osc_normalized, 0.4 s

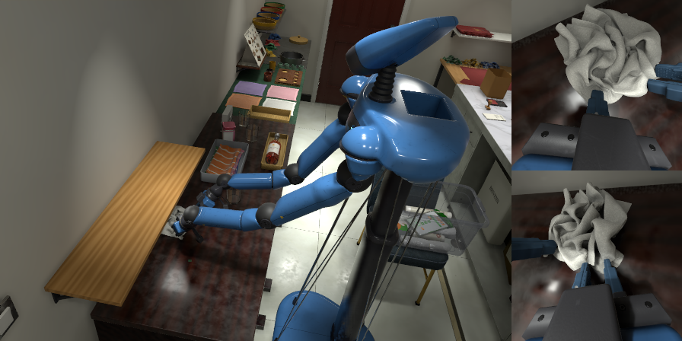R 701 -44 22, 57 35 -75, 38 -92 -14, 27. L 727 76 19, 41 -34 -85, -64 -77 0, 0. Base. Camera 257 1257 1247, 11 -81 -57, -98 -18 7

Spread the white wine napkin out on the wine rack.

[0.000, 0.000, 0.000, 0.000, 0.000, 0.000, 0.41, -0.028, 0.189, 0.000, 0.000, 0.000, 0.000, 0.94, 0.000, 0.000, 0.000]
